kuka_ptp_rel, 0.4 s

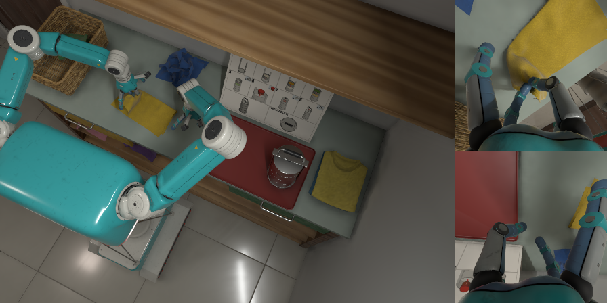R joints 123 61 -123 113 115 -58 8, 429 -236 129, 0 -1 -100, 65 76 0, 24, tips 0 -19 123, 96 0 108, 0 19 123, -96 0 108. L joints 102 37 -92 96 -77 73 -20, 441 66 96, -1 0 -100, -12 -99 0, 0, tips 0 4 121, 75 0 122, 0 -9 121, -76 0 122. Torso joints 381. Base. Camera -44 -583 1330, 31 14 -94, 40 -92 0

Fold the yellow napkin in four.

R: GRIP(23.7)
L: PTP_REL {A1 1.11, A2 -2.89, A3 0.98, A4 -2.14, A5 0.98, A6 1.00, A7 1.02}
